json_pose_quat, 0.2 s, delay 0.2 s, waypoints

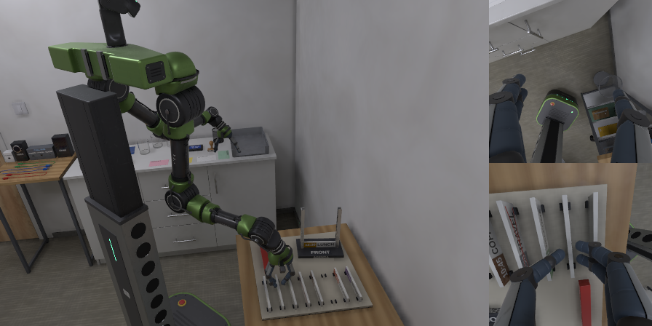R 154 -546 870, -13 -1 -99, -71 70 8, 16, tips 0 -17 146, 12 16 146, -12 16 146. L 714 221 972, 7 -1 -100, 39 -92 3, 126, tips 0 75 145, 12 -74 147, -12 -74 147. Base. Camera -591 -1088 1870, 65 59 -47, 64 -76 -6
{"right": {"position": [0.154, -0.546, 0.870], "rotation": [0.062, 0.387, -0.920, -0.020], "gripper": 0.016, "thumb": [0.000, -0.017, 0.146], "index": [0.012, 0.016, 0.146], "middle": [-0.012, 0.016, 0.146]}, "left": {"position": [0.714, 0.221, 0.972], "rotation": [0.009, 0.979, 0.199, 0.031], "gripper": 0.126, "thumb": [0.000, 0.075, 0.145], "index": [0.012, -0.074, 0.147], "middle": [-0.012, -0.074, 0.147]}, "base": [0.000, 0.000, 0.000]}

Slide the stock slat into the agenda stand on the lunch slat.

{"right": {"position": [0.156, -0.544, 0.854], "rotation": [0.064, 0.387, -0.920, -0.021], "gripper": 0.015, "middle": [-0.012, 0.015, 0.146]}, "left": {"position": [0.715, 0.221, 0.971], "rotation": [0.010, 0.979, 0.199, 0.032]}, "base": [-0.001, 0.000, 0.000]}
